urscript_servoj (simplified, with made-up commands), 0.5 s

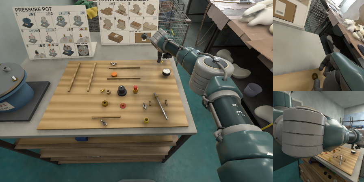R joints 81 12 -91 35 52 -66 73, 785 -164 24, 0 0 -100, 78 -63 0, 13, tips 17 27 107, 17 66 108, 7 44 74, -10 40 66, -22 39 60. Torso joints 655. Base. Head 0 52. Camera 131 -2 540, 62 0 -79, 0 -100 0
servoj([1.4145, 0.2079, -1.5939, 0.6127, 0.9032, -1.1569, 1.2680])
rq_move(220)
set_thumb([0.017, 0.027, 0.107])
set_index([0.017, 0.066, 0.108])
set_middle([0.007, 0.044, 0.074])
set_ring([-0.010, 0.040, 0.066])
set_little([-0.022, 0.039, 0.060])
set_torso([0.655])
set_base([0.000, 0.000, 0.0000])
set_head([0.0002, 0.9013])

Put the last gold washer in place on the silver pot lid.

servoj([1.3949, 0.2002, -1.5934, 0.5967, 0.8932, -1.1387, 1.2743])
set_middle([0.007, 0.044, 0.075])
set_little([-0.021, 0.039, 0.060])
set_base([0.000, 0.000, -0.0001])
